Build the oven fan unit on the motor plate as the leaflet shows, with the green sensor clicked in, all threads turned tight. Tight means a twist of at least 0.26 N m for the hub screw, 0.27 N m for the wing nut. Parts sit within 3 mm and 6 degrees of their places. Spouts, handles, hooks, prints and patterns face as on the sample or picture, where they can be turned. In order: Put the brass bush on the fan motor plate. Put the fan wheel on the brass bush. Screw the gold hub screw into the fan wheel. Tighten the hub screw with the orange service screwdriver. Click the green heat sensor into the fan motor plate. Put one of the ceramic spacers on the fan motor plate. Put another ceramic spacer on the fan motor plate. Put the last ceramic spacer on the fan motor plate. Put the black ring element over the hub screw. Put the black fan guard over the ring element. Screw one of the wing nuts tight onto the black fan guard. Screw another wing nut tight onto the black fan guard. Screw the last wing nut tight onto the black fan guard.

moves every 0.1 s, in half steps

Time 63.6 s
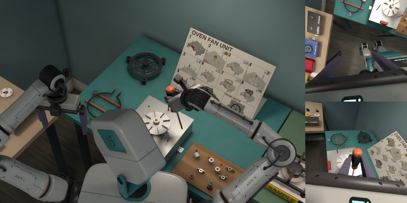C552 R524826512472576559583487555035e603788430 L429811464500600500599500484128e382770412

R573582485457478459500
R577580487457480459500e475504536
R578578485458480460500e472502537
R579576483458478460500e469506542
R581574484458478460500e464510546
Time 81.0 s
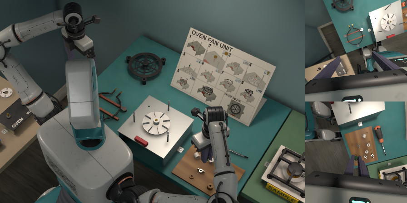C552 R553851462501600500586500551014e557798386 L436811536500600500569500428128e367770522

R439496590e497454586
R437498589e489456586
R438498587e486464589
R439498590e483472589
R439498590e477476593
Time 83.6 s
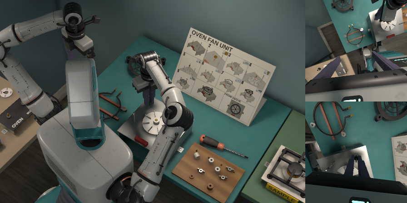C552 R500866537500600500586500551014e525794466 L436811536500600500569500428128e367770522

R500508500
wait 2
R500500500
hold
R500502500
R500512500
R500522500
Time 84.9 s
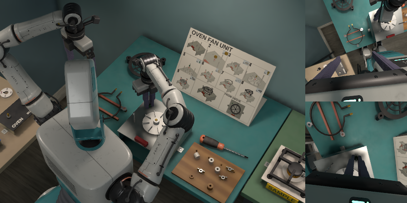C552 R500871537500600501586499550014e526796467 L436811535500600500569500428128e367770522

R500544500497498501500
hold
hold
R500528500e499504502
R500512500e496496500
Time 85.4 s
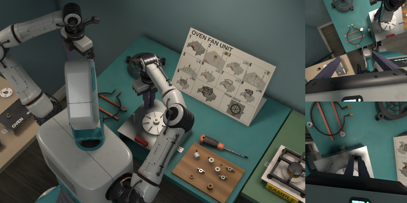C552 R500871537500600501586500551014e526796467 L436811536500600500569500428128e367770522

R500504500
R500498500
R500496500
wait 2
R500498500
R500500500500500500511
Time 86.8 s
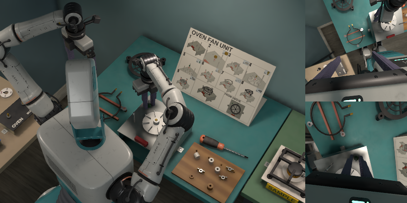C552 R500870537500600500586500551025e526795467 L436811536500600500569500428128e367770522

R501474498
R501442498
R500418500
R501408498500500500506e474466492
R513410489
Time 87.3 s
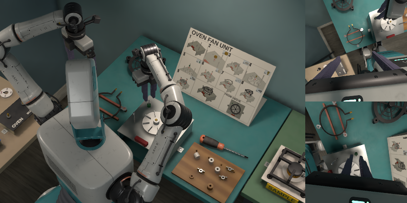C552 R501854537500600501586500551025e523790465 L436811536500600500569500428128e367770522

R528428475
R548472456
R564516442e565490443
R572536435e569496436
R572538435e565502436
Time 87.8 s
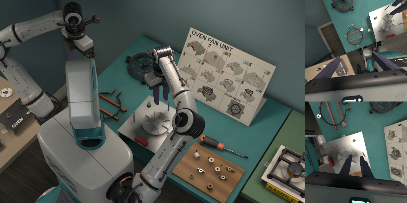C552 R515849524500600501586500551031e535785452 L436811536500600500569500428128e367770522

R571538437e559508437
R569538436e555512437
R569538436e550516437
R569538436e546518436
R571538437e541520436
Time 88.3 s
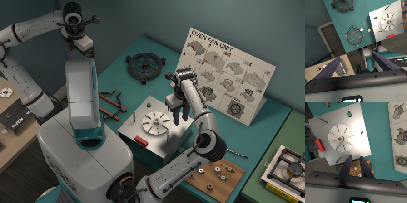C552 R534859507500600501586500551031e550789433 L436811536500600500569500428128e367770522

R571538437e537524436
R569538436e533526436
R569538436e527526437
R569536436498500499500e523526437
R568536438e519528439
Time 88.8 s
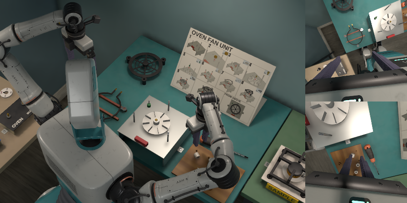C552 R554870489500600501586500551031e559796414 L436811536500600500569500428128e367770522

R562536445e516528449
R548536456e511526460
R528534475e508520479
R509526492e503510495
R501514498
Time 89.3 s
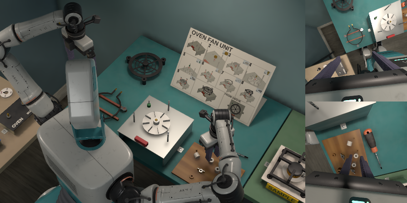C552 R565879479500600500586500551031e562802405 L436811536500600500569500428128e367770522

hold
hold
R499512502
R499524502
R500526500
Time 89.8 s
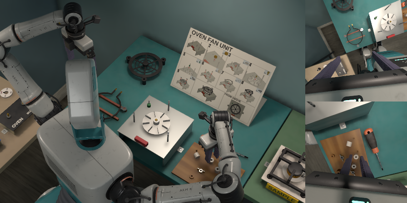C552 R564883479500600500586500551031e562803405 L436811536500600500569500428128e367770522

R500522500
R500518500
R500512500
hold
hold
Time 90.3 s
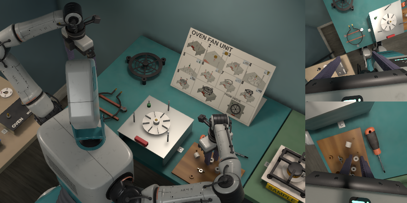C552 R564887479500600500586500551031e563805406 L436811536500600500569500428128e367770522

hold
R500500500500500500469
hold
hold
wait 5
R500474500
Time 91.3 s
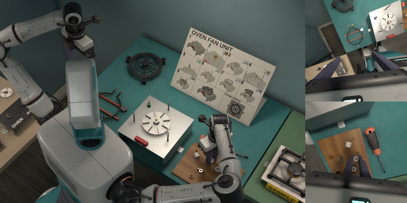C552 R564887479500600500586500551020e563805406 L436811536500600500569500428128e367770522

R500444500
R500426500e489470496
R500420500e486466496
R500418500e487468499
R498418499e486472501
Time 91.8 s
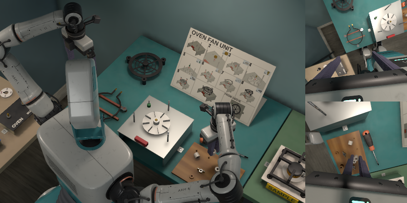C552 R564867479500600500586500551020e560798404 L436811536500600500569500428128e367770522

R497416501e485470505
R490420506e485470510
R462438517e484470521
R434460531e482470531
R417480540e481472540
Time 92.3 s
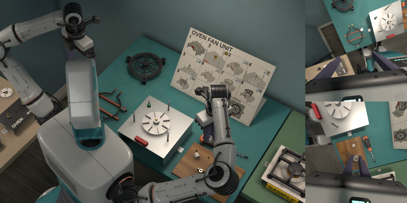C552 R556848483500600500586500551020e555789408 L436811536500600500569500428128e367770522

R411494543e481474545
R408500544e479476548
R408498544e475478550
R407498545e472480553
R408498544e468480555
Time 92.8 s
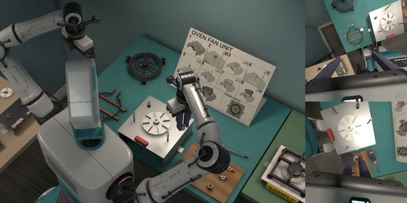C552 R531847495501600500586500551020e548782423 L436811536500600500569500428128e367770522

R408498544e464480558
R408498544e462482559
R408498544e456484560
R408498544e452486560
R408498544e447490560
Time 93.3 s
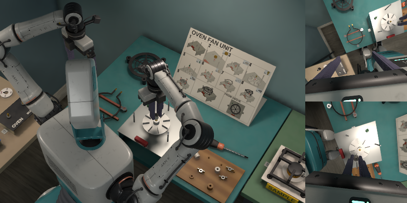C552 R505847507500600499586500551020e536777440 L436811536500600500569500428128e367770522

R411500543e445494556
R420504539e449498549
R435510532e458502541
R462518517
R487524506
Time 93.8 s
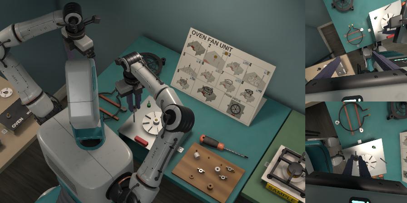C552 R485849517500600500586500551020e524777452 L436811536500600500569500428128e367770522

R499516502
hold
hold
R500504500
R500510500
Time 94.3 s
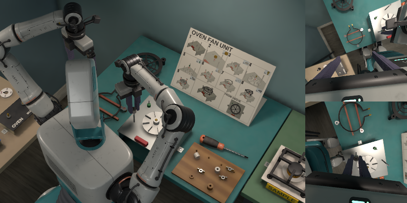C552 R485852517500600500586500551020e524778453 L436811536500600500569500428128e367770522

R500510500
R500508500
hold
hold
hold
R500526500
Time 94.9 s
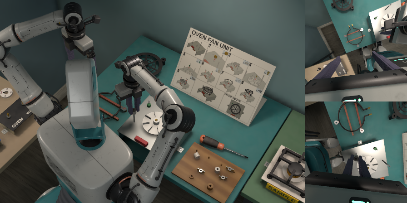C552 R485853517500600500586500551020e525778453 L436811536500600500569500428128e367770522

R500552500e507512508
R500562500e506514510
R500558500e505514512
R500544500
R500526500
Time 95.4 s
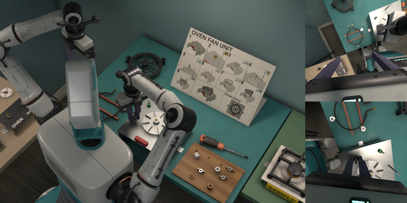C552 R485868517500600500586500551020e526782456 L436811536500600500569500428128e367770522

R500512500
hold
hold
R500502500500500500511
hold
hold
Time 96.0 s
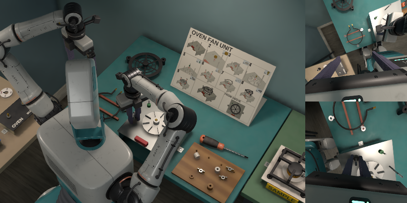C552 R485869517500600500586500551030e526783457 L436811536500600500569500428128e367770522

R500500500
hold
hold
R502472501
R503442499
R508422493e496474475
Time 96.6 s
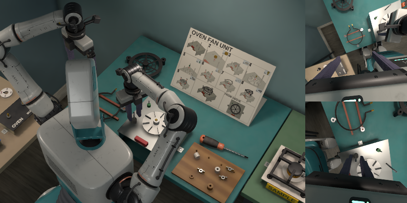C552 R486861517500600500586500551031e526781455 L436811536500600500569500428128e367770522

R521418487500502500500e501472466
R548442472500504500500e526482455
R575474458500504500500e549492443
R589492450500504500500e556500435
R590498448498506499500e554506434
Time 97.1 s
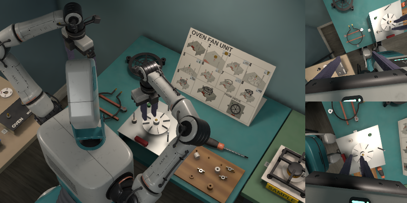C552 R503850506500600501588500548031e535777441 L436811536500600500569500428128e367770522

R589502450498506499500e549510436
R589502450498504499500e545512434
R589500450498506499500e541514433
R587500449500506500500e536518433
R589500450500506500500e531520435
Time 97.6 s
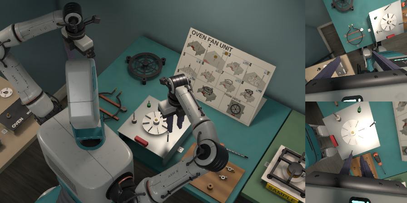C552 R528850492500600501590500543031e548781422 L436811536500600500569500428128e367770522

R589500450498504499500e526522439
R588500452498504499500e524522442
R587500449498506499500e520524445
R587500449498506499500e517524447
R589500450499506497500e513524450
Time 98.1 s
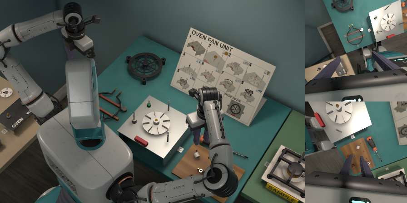C552 R553850478499600500592501539031e554788405 L436811536500600500569500428128e367770522

R588502452499506497500e511524453
R583510453498504499500e511526460
R561538466500504500500e513530470
R538566478e514532480
R517582491e513530489
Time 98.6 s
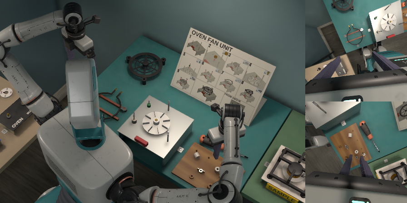C552 R570861469499600500594501535031e558796395 L436811536500600500569500428128e367770522

R504584498
R500578500
R500570500
R499550502
R499528502
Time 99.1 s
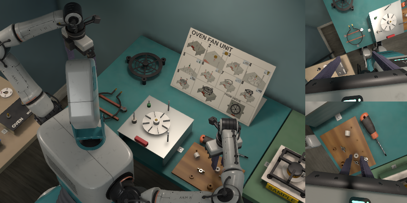C552 R570879469500600500594500535031e561803394 L436811536500600500569500428128e367770522

R500512500
hold
hold
hold
R500512500
R500524500e500500504
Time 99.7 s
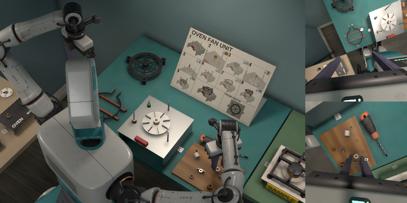C552 R570881469500600500594500535031e562805394 L436811536500600500569500428128e367770522

R500526500
R499520502
R500516500
R500512500e504512500
R500506500e504512500
